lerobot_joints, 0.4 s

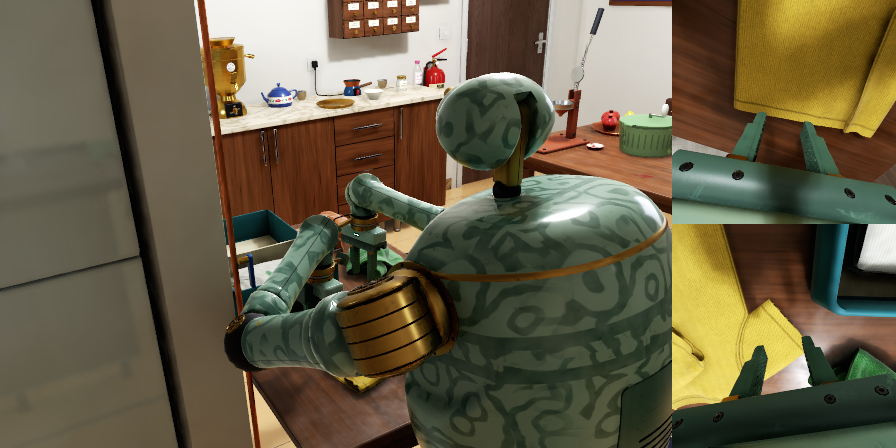R joints 70 15 -36 58 90 -131 -24, 633 -205 848, -1 5 -100, 100 6 0, 43. L joints 71 10 -64 86 111 -141 29, 504 39 850, 0 7 -100, -100 0 0, 43. Torso joints 262. Base. Camera -342 654 1520, 72 -58 -38, -64 -77 -5
{"right_j1.pos": 70.1, "right_j2.pos": 14.5, "right_j3.pos": -36.3, "right_j4.pos": 57.9, "right_j5.pos": 90.3, "right_j6.pos": -131.2, "right_j7.pos": -23.6, "right_grip.pos": 39, "left_j1.pos": 70.9, "left_j2.pos": 9.9, "left_j3.pos": -64.2, "left_j4.pos": 86.4, "left_j5.pos": 111.1, "left_j6.pos": -140.9, "left_j7.pos": 29.4, "left_grip.pos": 39, "t1.pos": 261.8, "forward.pos": 0.0, "left.pos": 0.0, "turn_left.pos": 0.0}

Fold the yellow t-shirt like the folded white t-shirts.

{"right_j1.pos": 73.8, "right_j2.pos": 12.9, "right_j3.pos": -34.3, "right_j4.pos": 43.4, "right_j5.pos": 84.0, "right_j6.pos": -119.8, "right_j7.pos": -36.6, "right_grip.pos": 39, "left_j1.pos": 73.8, "left_j2.pos": 1.3, "left_j3.pos": -63.8, "left_j4.pos": 66.2, "left_j5.pos": 102.6, "left_j6.pos": -140.8, "left_j7.pos": 18.3, "left_grip.pos": 39, "t1.pos": 261.8, "forward.pos": 0.0, "left.pos": 0.0, "turn_left.pos": 0.0}
